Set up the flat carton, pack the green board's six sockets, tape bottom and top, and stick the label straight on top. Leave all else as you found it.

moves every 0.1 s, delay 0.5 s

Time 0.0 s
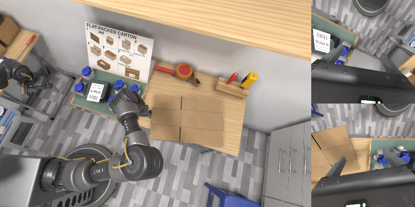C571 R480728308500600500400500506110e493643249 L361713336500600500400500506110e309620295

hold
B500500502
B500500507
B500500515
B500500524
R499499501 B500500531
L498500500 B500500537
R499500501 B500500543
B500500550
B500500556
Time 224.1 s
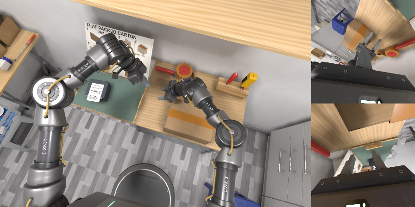C571 R510735344445582518470500405050e570662273 L494692337550583476500527596000e421634301

L447512502519498504505e439504484
L451512501519499504500e445504482
L452513500519499504504e448507480
L453513500519498504500
L455514500519498504505
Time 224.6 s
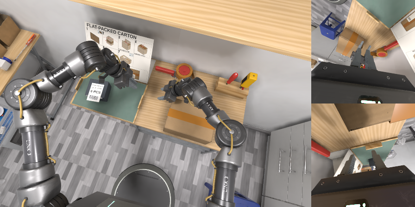C571 R509735344445582518470500405050e570662273 L472697338546589500496502600013e393637299

L458514499519498504500
L462514499519498504505
L463514498519498504500
L465514497519498504503
L467514497519498504500
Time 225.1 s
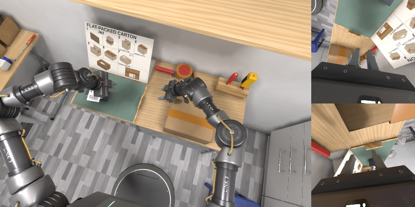C571 R510735343445582518470500405050e570662273 L446704338538586535494465593027e367641288

L470514496519498504500
L473514495520498504500
L476514494519498504500
L479514494518498503500
L483513494516499503500
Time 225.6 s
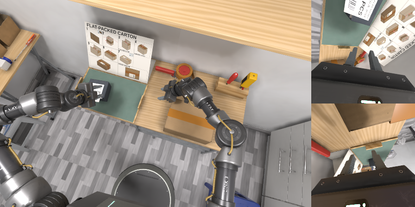C571 R510735343445582518470500405050e570662273 L427711337530572563495435576035e350651276

L486511494515499503500
L488509495513499502500
L490508495512499502500e495530485
L491508495512499502500e501536492
L491510494514499502500e506542495
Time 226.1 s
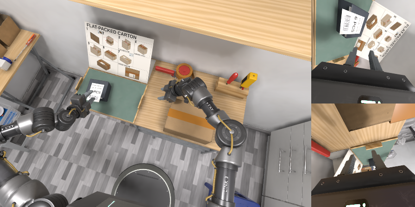C571 R510735343445582518470500405050e570662273 L417718334524553582498416555035e337665261

L491511494516499502500e510547496
L491513493515498502500e511545495
L492515491511498502500
L495512492507498501500
L499507496
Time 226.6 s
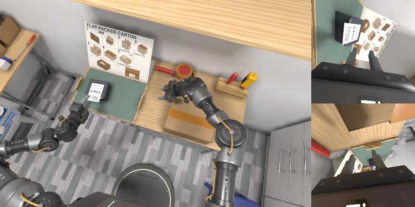C571 R510735343445582518470500405050e570662273 L411724330520533592502406533035e335680253

L501502499502500500500
hold
hold
hold
hold
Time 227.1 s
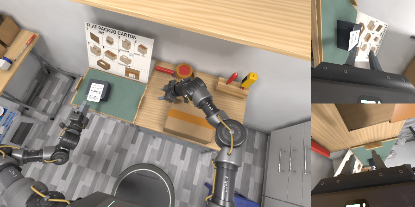C571 R510735343445582518470500405050e570662273 L408730327517521596503402521035e339695251

hold
L501500501
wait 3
L502520509
L504539518499500500500
L505538522
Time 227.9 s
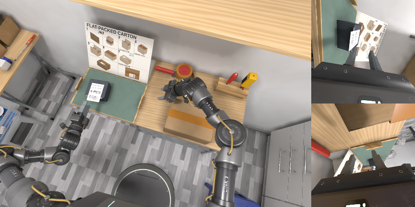C571 R510735344445582518470500405050e570662273 L409730327517520596504402520035e339695251

L504522522
L504510521
L504505519500500500465
L502502512
L501500505
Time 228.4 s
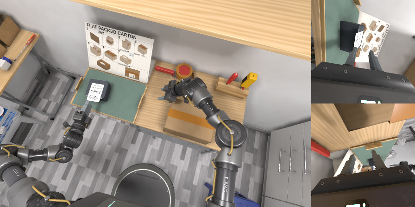C571 R510735343445582518470500405050e570662273 L410740332517521596504402521035e343700254

hold
hold
hold
hold
hold
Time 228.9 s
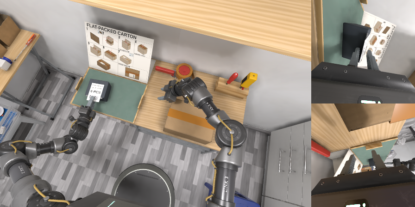C571 R510735344445582518470500405050e570662273 L411744341517521596503402520008e346701257

hold
L501495500
L501487502
L501481504
L501480505
L501480505
L501481505e496486504
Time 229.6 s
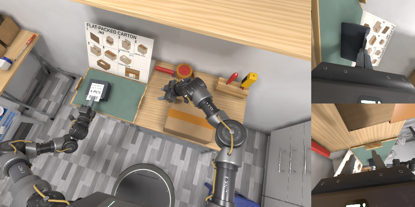C571 R510735344445582518470500405050e570662273 L411742341517521596503402520000e345701257

L501480504
L501477504
L501465501
R501499499500499500494 L502454498500501500500
R506495496502496499500 L513464495500505501500
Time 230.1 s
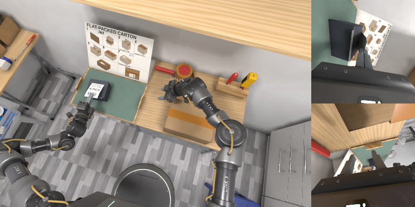C571 R510735343445582518470500405050e570662273 L411733343517521596503402521000e343695258

R512491494503493497491 L526481495499510501500
R518488491505489495500 L540491495499514501500
R522486490506486494494 L549492494499517501500
R524485488506485494500 L555492492499519502500e509493517
R525485488506485494494 L554492491499519502500
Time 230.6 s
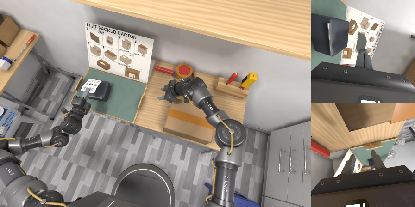C571 R510735343445582517472501404044e571662273 L414716343519521596504402521000e339686258

R524486487506485493500 L554493491499520502500
R524487488506485493494 L554495491498520502500
R523488488506485494500 L553495491498519502500
R524489488506484494494 L553496491499519502500
R525490488506485494500 L553497491499519502500e524495526
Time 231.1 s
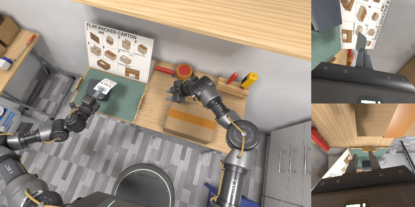C571 R523727337451586513498514401026e579652270 L441711340548524584514403519000e343683265

R525491488505485493495 L553498490498519502500e526493527
R524492488505485493500 L552498490498519502500e530494527
R523491489506485494497 L551499490499519502500e531496525
R524492489506485494500 L551500490499519502500e535496525
R525493488506485493495 L551501489499519502500e537496524
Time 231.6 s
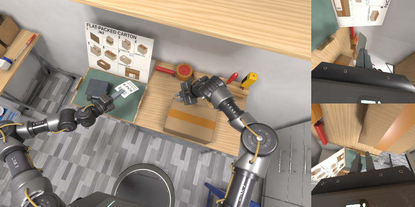C571 R535721331457590511527524407009e585643265 L468709336572528563524404515000e354682277

R524495488506485493500 L552502489499519502500
R524495489506485494500 L550502489499519502500
R524496489506484494500 L550502489499519502500
R524496489506485494500 L550503490498519502500
R523497489506485494500e513494488 L550505490498519502500
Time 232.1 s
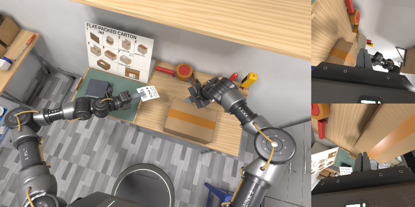C571 R546717326465593510552528419000e591634260 L493709331587531538530405509000e371680291

R524498489506485493500e514497488 L549506489499519502500
R524499489506485493500e516499487 L549507489499518502500
R524499489506485494500e517501486 L549507489499518502500
R524500489506485494500e518504486 L549508489499518502500
R524501489506485494500 L547509490499517502500
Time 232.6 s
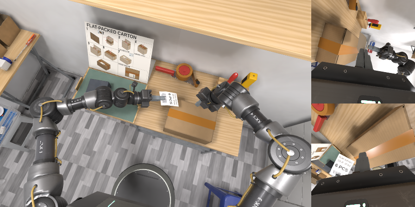C571 R560715320472595512576529442000e597629254 L521712326594535502535406499000e395679301

R523502490504489495500 L541507493500510501500
R520502490502494497500 L532506495
R511500494 L517504498500500500500
R503499497
hold
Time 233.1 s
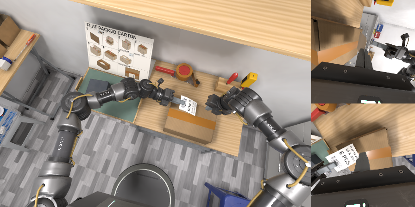C571 R571715315479596516590526465000e606629247 L544715321589537475536407490000e427676304

hold
hold
hold
R489515504 L497513499501499503500
R477528507 L494526499502499505500
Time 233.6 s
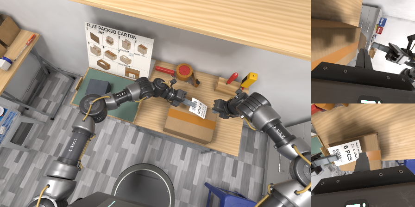C571 R577716313480597517593524471000e609629243 L552717320588538472536407489000e438676302

R477530508 L493528501502500505500
R483522507501500500500 L493520503502500504500
R488518504 L494516502502500504500
R490517502 L494514501501500504500
R493517501 L497509500
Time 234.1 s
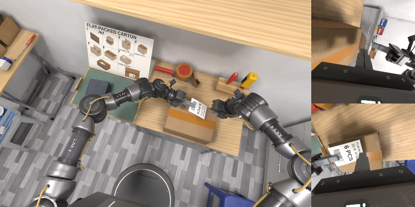C571 R571723314480597517593524471000e607632247 L551724320587542473540409488000e438678302

R496517501
R498517501
R499515500
R500509500
R501504499 L499499500
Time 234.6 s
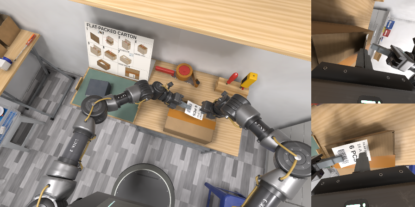C571 R566733316480596518592524471000e604639252 L549731321584547474545412486000e439679301

L499500500500500500500
hold
hold
hold
L498499501500500500510
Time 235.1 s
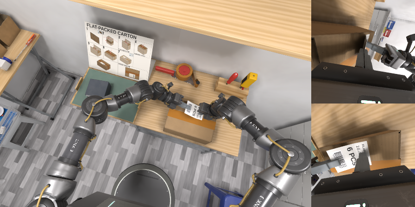C571 R565737316480596518592525471000e604643253 L549731321584547474545412486000e439679301

L498499501500500500508
hold
hold
L498499501500500500508
hold
hold
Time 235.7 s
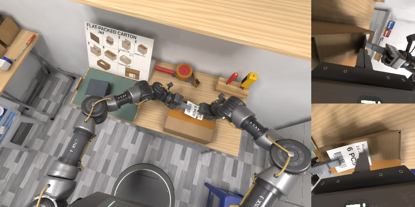C571 R565737316480596518592525471000e604643253 L549731321584547474545412486001e439679301

hold
L500500500
L494497502
L487493505
L483490507
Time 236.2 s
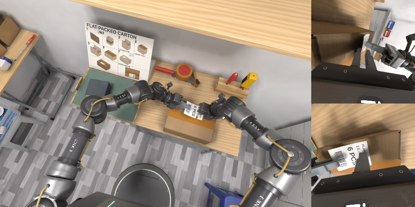C571 R565737316480596518592525471000e604643253 L548731321584547474545412486014e438679301

L481488507
L475482508
L467475511
L462471513e464477506
R499502500 L463471512500501500512
R488494503 L472472509
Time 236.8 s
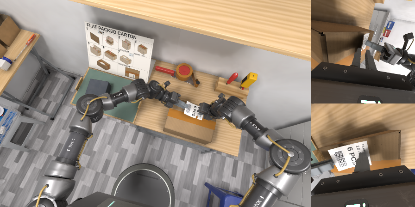C571 R565737316480596518592525471000e604643253 L542727323584547475545412486014e432677303

R477487507 L481472507500501500524
R476491508 L484472506
R483502506 L484471505499500500536
R492510502 L485471505
R498512500 L487474504
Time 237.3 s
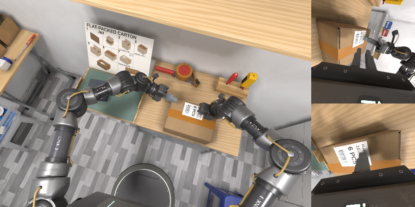C571 R564736317480596518592524471000e603642254 L525713328584547474545412485014e415666305

L492483503
R499502500
R488494504
R477487507
R475492508
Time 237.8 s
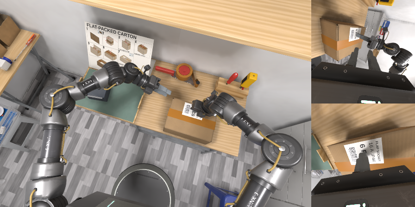C571 R556736319480596517593524471000e598643258 L517700331584547474545412486042e408658305

R483502505
R492510502
R499512501
R501508500
hold
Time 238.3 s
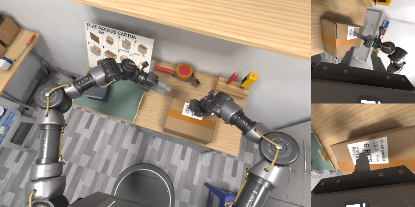C571 R550734321480596518592524471000e594642260 L516697331584547474545412486050e407657305

hold
hold
hold
hold
hold
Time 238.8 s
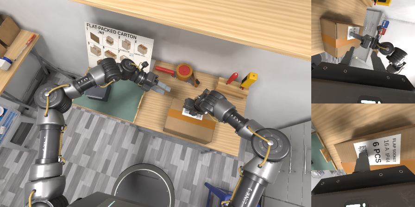C571 R547737322480596518592525471000e592644262 L516697331584547474545412486050e407657305

L500500501
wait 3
R504482499500500500510
R508462498500500500519
R515452496500500500500e509468485 L500500500
R522458491499500500517e512471482
R526462490e514474480
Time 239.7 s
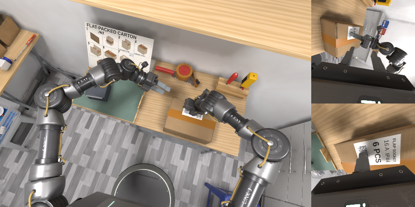C571 R547737322480596518592524471000e592644262 L516697331584547474545412486050e407657305

R528465490500500500517
R529465491
R526467491
R516479494
R506492498
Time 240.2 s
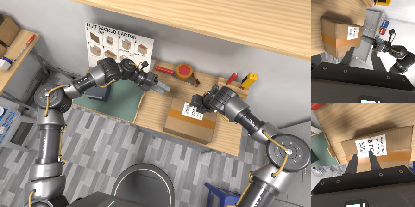C571 R557715319480596517592524471041e598631254 L516697331584547474545412486050e407657305

hold
hold
hold
hold
hold
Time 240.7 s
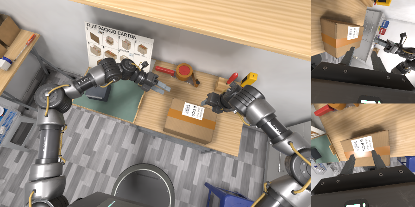C571 R566704316480596518592525471050e603624246 L516697331584547474545412486050e407657305

hold
hold
hold
hold
hold
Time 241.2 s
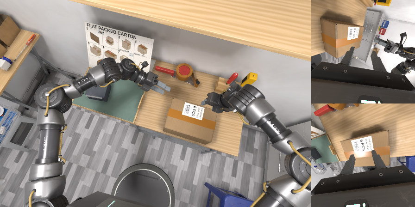C571 R566704316480596518592524471050e603624246 L516697331584547474545412486050e407657305

hold
hold
hold
hold
hold
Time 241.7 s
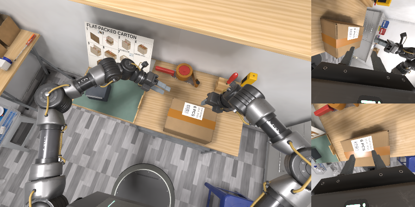C571 R566704316480596518592524471050e603624247 L516697332584547474545412486050e407657305

hold
hold
hold
hold
hold
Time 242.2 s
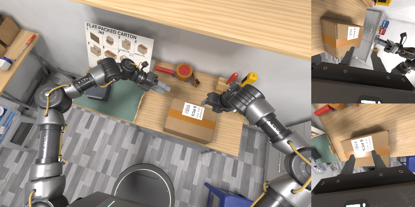C571 R566704316480596518592524471050e603624247 L516697332584547474545412486050e407657305

done
